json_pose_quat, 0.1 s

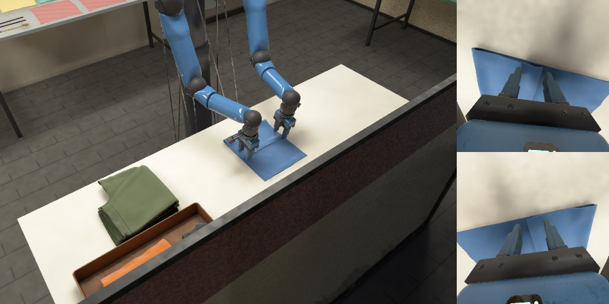R 466 -128 37, -18 0 -98, -98 0 18, 46. L 458 94 35, -18 -1 -98, 98 0 -18, 46. Base. Camera 1419 -946 1246, -57 44 -69, 61 79 0
{"right": {"position": [0.466, -0.128, 0.037], "rotation": [0.062, 0.703, -0.706, -0.064], "gripper": 0.046}, "left": {"position": [0.458, 0.094, 0.035], "rotation": [0.059, -0.705, -0.704, 0.065], "gripper": 0.046}, "base": [0.000, 0.000, 0.000]}

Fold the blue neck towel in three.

{"right": {"position": [0.468, -0.128, 0.037], "rotation": [0.062, 0.703, -0.706, -0.063]}, "left": {"position": [0.460, 0.094, 0.036], "rotation": [0.059, -0.705, -0.704, 0.064]}}
